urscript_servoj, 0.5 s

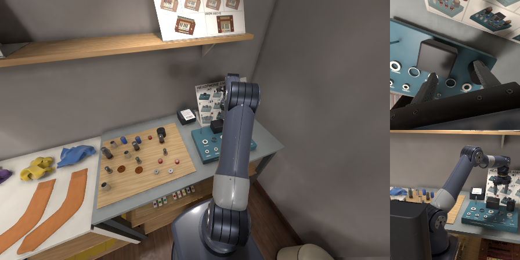R joints 31 53 48 0 79 -64, 569 -311 1022, 0 0 -100, 54 -84 0, 74. Torso joints 540. Base. Camera 16 122 1567, 65 -26 -72, -37 -93 0
servoj([0.5487, 0.9180, 0.8446, -0.0013, 1.3749, -1.1138])
rq_move(84)
set_torso([0.540])
set_base([0.000, 0.000, 0.0000])

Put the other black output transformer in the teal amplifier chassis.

servoj([0.3418, 0.8775, 0.9657, -0.0001, 1.2958, -0.8238])
set_base([0.000, 0.000, 0.0001])
